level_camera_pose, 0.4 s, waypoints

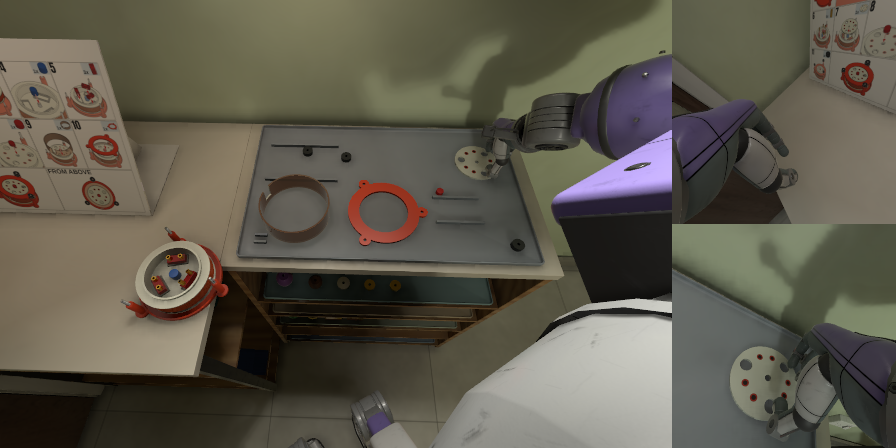R 328 518 460, 0 100 -2, 22 2 97, 28, tips 16 17 106, 16 76 108, 7 44 74, -10 40 66. L -532 400 139, 0 100 0, 96 0 -27, 9, tips 15 -29 124, 15 -64 125, 7 -43 74, -10 -40 66. Base. Head -29 60. Camera 533, 0 86 51, 100 0 0
R582630365500600498522502597028t500500500i500500500m500500500r500500500 L367600285500600500596500473009t500500500i500500500m500500500r500500500 B500500500 E500500

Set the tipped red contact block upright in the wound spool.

R582633365500600498522502597028i500500499m500500499
